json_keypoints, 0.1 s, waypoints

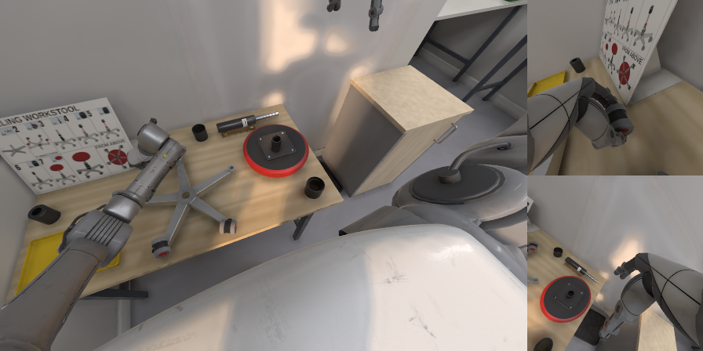R 507 -417 1249, 0 0 -100, 100 0 0, 104, tips 9 -10 133, 26 112 135, 7 113 135, -11 43 72. L 772 202 746, 30 -7 -95, -11 -99 3, 46, tips 13 -18 134, 26 -80 135, 7 -80 135, -11 -44 66. Base. Head -25 57. Camera 119 -32 1412, 49 -22 -84, -42 -91 0
{"right": {"points": [507.3, -417.3, 1368.9, 445.2, -416.9, 1249.1, 568.9, -417.0, 1248.8], "thumb": [8.8, -10.1, 133.0], "index": [25.8, 112.2, 135.0], "middle": [6.5, 112.7, 135.3], "ring": [-11.2, 43.2, 71.7]}, "left": {"points": [735.7, 210.1, 859.8, 768.3, 169.4, 746.8, 775.6, 234.8, 744.5], "thumb": [13.2, -17.9, 133.9], "index": [25.9, -79.8, 135.4], "middle": [6.6, -80.0, 135.4], "ring": [-10.8, -43.6, 65.6]}, "base": [0.0, 0.0, 0.000], "head": [-0.431, 0.998]}

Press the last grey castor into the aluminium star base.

{"right": {"points": [506.7, -417.3, 1369.1, 444.8, -417.1, 1249.2, 568.5, -417.2, 1249.1], "thumb": [8.8, -9.9, 133.1], "index": [24.9, 112.2, 134.9], "ring": [-11.9, 42.8, 71.6]}, "left": {"points": [736.4, 227.3, 886.1, 748.2, 184.6, 771.7, 762.7, 233.4, 766.4], "thumb": [15.2, -46.6, 127.3], "index": [24.5, -64.9, 132.4], "middle": [6.0, -65.0, 131.1], "ring": [-10.8, -44.6, 62.7]}, "base": [-0.3, -0.7, 0.000]}
